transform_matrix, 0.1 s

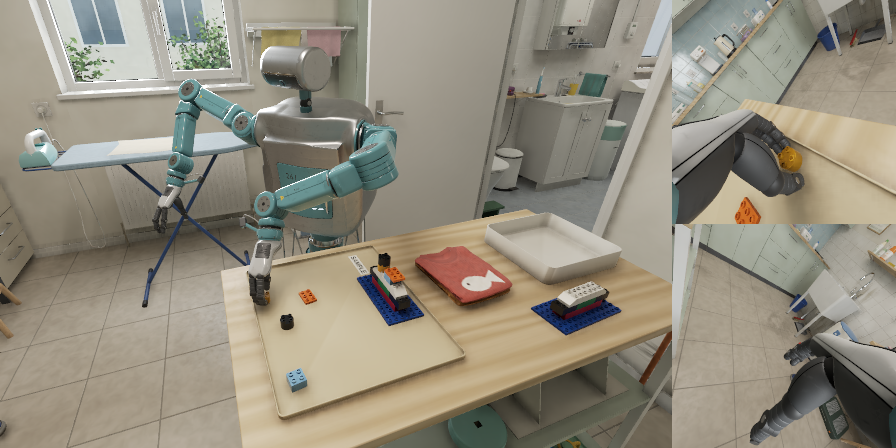R 322 -467 -4, 0 0 -100, 100 0 0, 96, tips 15 -12 123, 21 106 124, 4 106 125. L 561 93 26, 0 0 -100, -95 -31 0, 41, tips 15 -19 124, 21 -75 125, 4 -75 125. Base. Camera 1133 554 604, -80 -36 -47, -40 92 -1
right matrix: -0.001 1.000 0.001 0.322 1.000 0.001 0.000 -0.467 0.000 0.001 -1.000 -0.004; gripper: 0.096; thumb: 0.015 -0.012 0.123; index: 0.021 0.106 0.124; middle: 0.004 0.106 0.125
left matrix: 0.312 -0.950 0.000 0.561 -0.950 -0.312 0.003 0.093 -0.003 -0.001 -1.000 0.026; gripper: 0.041; thumb: 0.015 -0.019 0.124; index: 0.021 -0.075 0.125; middle: 0.004 -0.075 0.125
base: 0.000 0.000 0.000

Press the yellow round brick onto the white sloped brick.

left matrix: 0.312 -0.950 -0.001 0.557 -0.950 -0.312 0.002 0.091 -0.002 0.000 -1.000 0.024
